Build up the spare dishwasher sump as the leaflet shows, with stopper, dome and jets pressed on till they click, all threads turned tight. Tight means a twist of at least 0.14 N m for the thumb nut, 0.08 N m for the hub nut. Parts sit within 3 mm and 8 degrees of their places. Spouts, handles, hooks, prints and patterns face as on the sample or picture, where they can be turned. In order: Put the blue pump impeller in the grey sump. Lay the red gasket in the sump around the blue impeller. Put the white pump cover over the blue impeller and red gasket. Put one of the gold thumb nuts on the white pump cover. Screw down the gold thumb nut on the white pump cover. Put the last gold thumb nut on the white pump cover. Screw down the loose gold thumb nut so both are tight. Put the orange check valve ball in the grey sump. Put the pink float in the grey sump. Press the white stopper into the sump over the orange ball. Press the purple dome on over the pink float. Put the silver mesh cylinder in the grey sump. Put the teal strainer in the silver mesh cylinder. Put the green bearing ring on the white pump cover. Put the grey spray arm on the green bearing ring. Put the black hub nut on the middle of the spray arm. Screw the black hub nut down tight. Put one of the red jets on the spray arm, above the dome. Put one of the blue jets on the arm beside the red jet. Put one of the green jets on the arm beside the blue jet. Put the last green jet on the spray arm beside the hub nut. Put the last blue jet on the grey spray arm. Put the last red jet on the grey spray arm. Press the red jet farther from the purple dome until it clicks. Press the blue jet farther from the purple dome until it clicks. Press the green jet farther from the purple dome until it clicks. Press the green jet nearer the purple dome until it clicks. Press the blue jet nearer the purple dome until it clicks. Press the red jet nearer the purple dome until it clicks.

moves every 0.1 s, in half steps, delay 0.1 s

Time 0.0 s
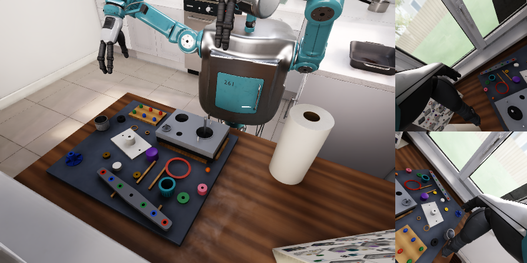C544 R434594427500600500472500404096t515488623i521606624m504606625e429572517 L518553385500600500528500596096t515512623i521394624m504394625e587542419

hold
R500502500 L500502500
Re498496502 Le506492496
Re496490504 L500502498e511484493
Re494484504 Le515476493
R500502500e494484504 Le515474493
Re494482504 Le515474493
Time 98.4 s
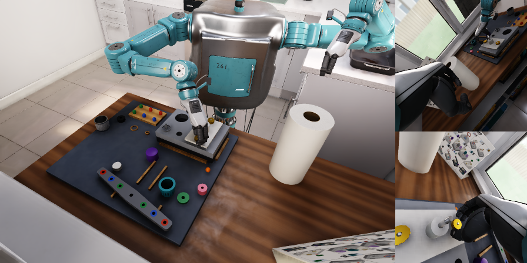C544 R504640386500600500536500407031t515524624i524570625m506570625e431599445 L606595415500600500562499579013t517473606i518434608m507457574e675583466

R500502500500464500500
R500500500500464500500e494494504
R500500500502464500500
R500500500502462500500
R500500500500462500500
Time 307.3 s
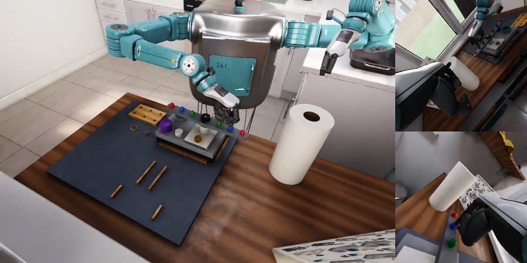C544 R530626387520596483575474440000t521544580i517547624m506544574e436581440 L606595416500600500562500579013t517473606i518434608m507457574e675583466

hold
hold
hold
R498516500i499502501
R498504500
R500490498e504482500
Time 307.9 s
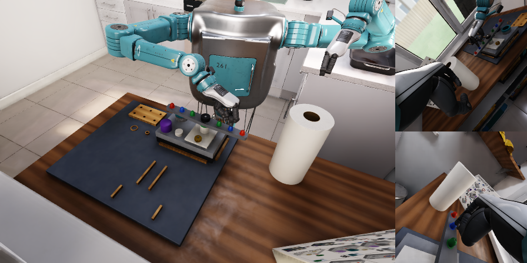C544 R530626387520597484575475439000t521544580i517548625m506544574e436581440 L606595416500600500562499579013t517473606i518434608m507457574e675583466

R496480500
R479478510
R459486517i500501500
R455494516
R463500513
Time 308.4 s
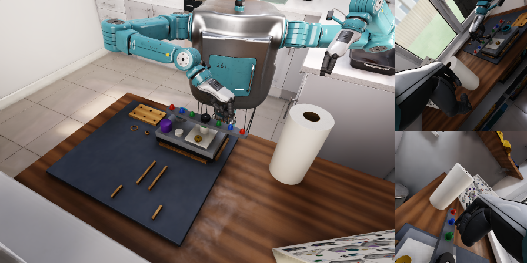C544 R524622390519597484575475439000t521544580i517547624m506544574e433578444 L606595415500600500562500579013t517473606i518434608m507457574e675583466

R481502508i500502501
Ri500502501
hold
hold
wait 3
R498506504
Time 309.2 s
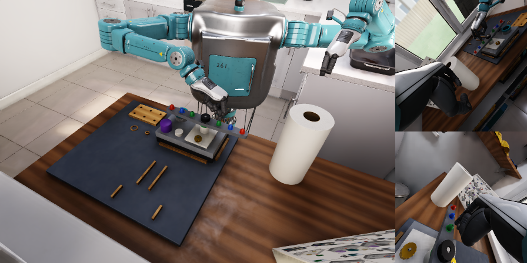C544 R521622391519597484576476439000t521544580i518548625m506544574e429579447 L606595415500600500562499579013t517473606i518434608m507457574e675583466

R498512506
R498514504
R500514502
R500516500
R500518500
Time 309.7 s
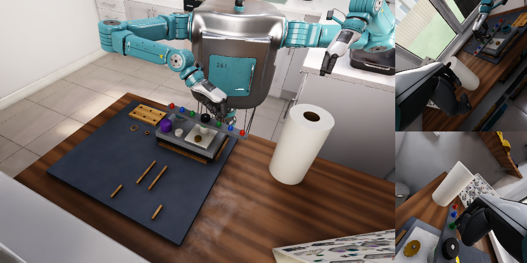C544 R520625392519597484575475439000t521544580i518548625m506544574e429580447 L606595415500600500562499579013t517473606i518434608m507457574e675583466

R498520500502500502500
R498524502i499499500
R498524502
hold
hold
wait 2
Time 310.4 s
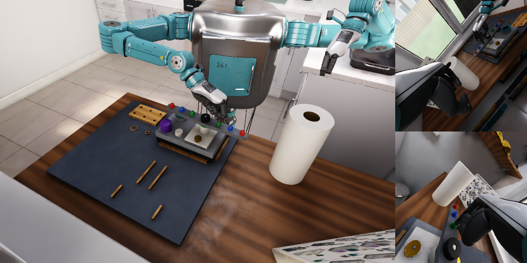C544 R521626392520597484576475440000t521544580i517548625m506544574e429581447 L607595416500600500562500579013t517473606i518434608m507457574e675583466

R498510500
R496498500
R494484502
R486474505
R461478517e469488535
R434492531e451494558
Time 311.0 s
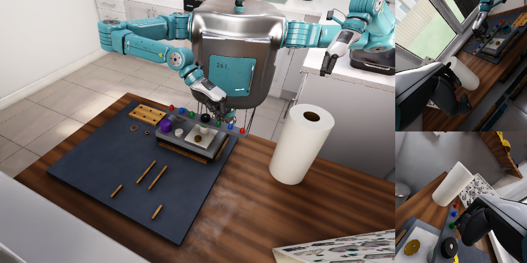C544 R519623392519597485576476439000t521544580i517546624m506544574e428580448 L606595415500600501562499579013t517473606i518434608m507457574e675583466

R417500539
R417502539
R434504529
R455502520
R477502510
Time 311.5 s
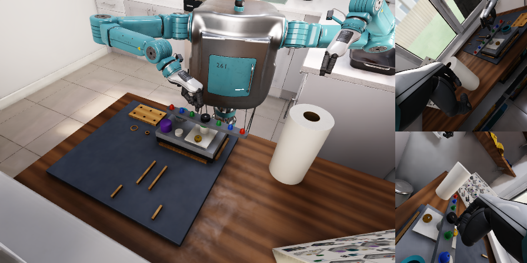C544 R501622401519597485576476439000t521544580i517546624m506544574e415581466 L606595416500600500562500579013t517473606i518434608m507457574e675583466

hold
hold
hold
hold
hold
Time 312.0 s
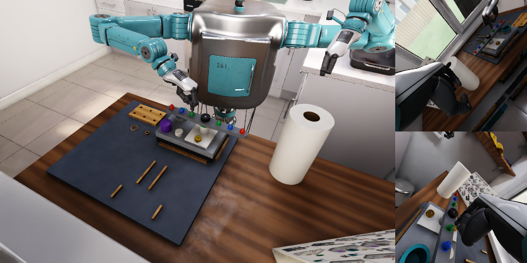C544 R498622402518597485576476439000t521544580i517546624m506544574e414582469 L606595415500600500562499579013t517473606i518434608m507457574e675583466

hold
R500506504
R498512506500500498500
R498516504
R500514502
R502514500
R500516500i500502501
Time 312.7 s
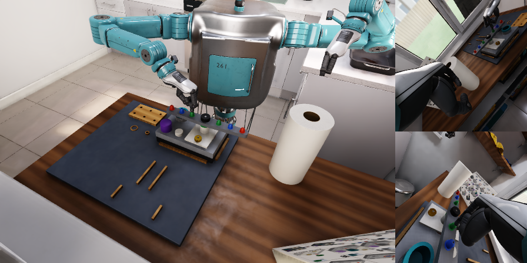C544 R498625403519597485575475439000t521544580i517546624m506544574e413583470 L606595415500600500562499579013t517473606i518434608m507457574e675583466

R500520500
R498524500
Ri499502501
R498524502i499503501
hold
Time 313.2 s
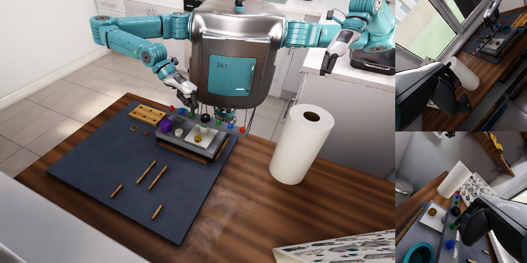C544 R498626403520597483575474440000t521544580i517547624m506544574e413584470 L607595416500600500562500579013t517473606i518434608m507457574e675583466

hold
Ri499503501
hold
Ri499504501
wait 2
R500512500i499505502
R498500500
R498488500
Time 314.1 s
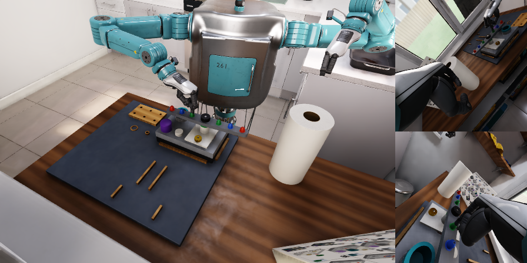C544 R498626403520597484575475439000t521544580i517548624m506544574e413584470 L606595416500600500562500579013t517473606i518434608m507457574e675583466

R496480500i499503501
R479480508e490492523
R457490516i500498499e483494543
R453498518i501497499e482502548
R465500515
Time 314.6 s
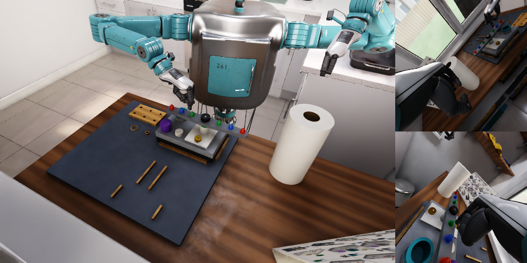C544 R493622405519597485575476439000t521544580i517550625m506544574e412583474 L607595415500600501562499579013t517473606i518434608m507457574e675583466

R483504507i500498500
R494500500
Ri500499500
hold
hold
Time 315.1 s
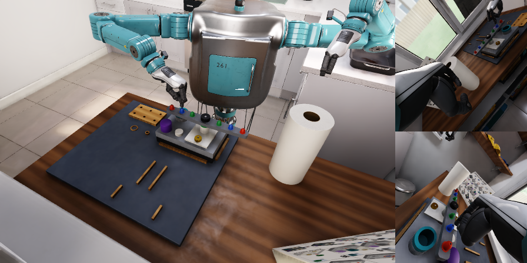C544 R488622407519597485576476439000t521544580i517547624m506544574e410583479 L606595415500600500562499579013t517473606i518434608m507457574e675583466

hold
hold
R500506502
R500512504500500502500
R500516504
R500516502
